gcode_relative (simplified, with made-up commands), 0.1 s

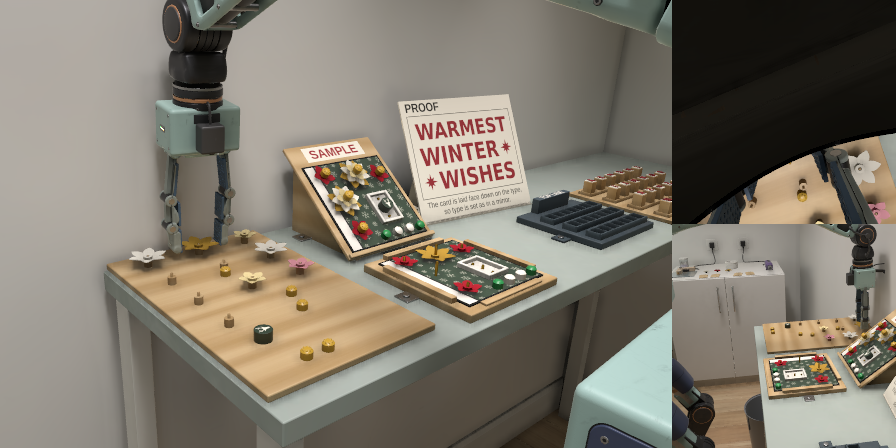R 729 -41 42, 6 -1 -100, -19 -98 0, 54. Base. Camera 1 422 363, 66 -67 -34, -70 -71 4

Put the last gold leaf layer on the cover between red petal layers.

G91 G1 X0.0 Y0.0 Z0.0 A0.0 B0.0 C0.0 S43.3
